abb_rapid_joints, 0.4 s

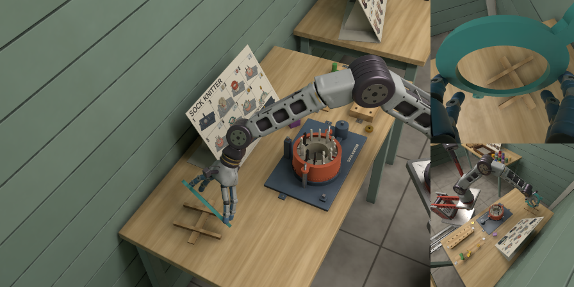R joints 3 44 76 32 37 30, 1093 37 129, 46 30 -84, 56 -83 1, 126, tips 18 -86 140, 18 88 139, -18 72 146, -18 -72 146. Torso joints 312. Camera 1029 940 1335, 2 -69 -72, -99 8 -10
MoveAbsJ [3.2,43.7,76.1,32.3,36.9,30.5], vmax, fine, tool0;
g_MoveTo 126.1;
Set_thumb [18.3,-85.9,140.2];
Set_index [18.4,87.9,138.9];
Set_middle [-18.4,71.8,146.4];
Set_ring [-18.4,-71.8,146.4];
Set_torso [312.1];

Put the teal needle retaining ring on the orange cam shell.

MoveAbsJ [3.2,41.2,82.7,37.4,34.3,57.1], vmax, fine, tool0;
Set_thumb [18.2,-71.3,147.4];
Set_index [18.4,67.2,148.3];
Set_middle [-18.4,65.7,148.8];
Set_ring [-18.4,-65.2,148.7];
